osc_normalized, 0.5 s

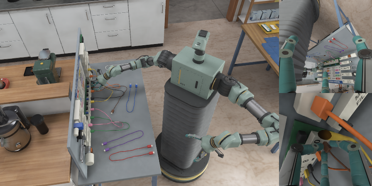R 287 -762 95, 57 -55 -61, -43 43 -79, 21, tips 0 -14 139, 21 8 144, -19 7 143. L 383 230 286, -2 -53 -85, 88 39 -27, 142, tips 0 82 147, 71 -41 147, -71 -41 147. Base. Camera 1083 401 1491, -51 -43 -74, -61 79 -4

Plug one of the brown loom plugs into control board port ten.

[0.000, 0.000, 0.000, 0.000, 0.000, 0.000, 0.80, 0.000, 0.011, 0.003, -0.011, -0.012, 0.003, 0.051, -0.069, 0.009, 0.000, 0.002, 0.000, 0.000, 0.000, 0.000, -1.00, 0.000, 0.000, 0.000, 0.000, 0.000, 0.000, 0.000, 0.000, 0.000, -0.001, 0.001, -0.001]
